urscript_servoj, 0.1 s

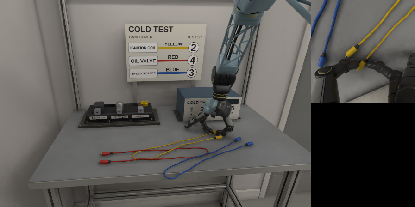R joints 16 50 -12 96 17 34 -65, 707 -295 4, 2 0 -100, 89 45 2, 16, tips 0 -22 158, 30 125 157, 0 17 160, -30 125 157. Torso joints 566. Camera 162 384 498, 77 -50 -39, -54 -84 1
servoj([0.2807, 0.8786, -0.2087, 1.6744, 0.2965, 0.5976, -1.1277])
rq_move(228)
set_thumb([0.000, -0.022, 0.158])
set_index([0.030, 0.125, 0.157])
set_middle([0.000, 0.017, 0.160])
set_ring([-0.030, 0.125, 0.157])
set_torso([0.566])

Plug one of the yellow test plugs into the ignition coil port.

servoj([0.2826, 0.8795, -0.2073, 1.6742, 0.2976, 0.5961, -1.1296])
rq_move(241)
set_thumb([0.000, -0.019, 0.158])
set_middle([0.000, 0.012, 0.159])
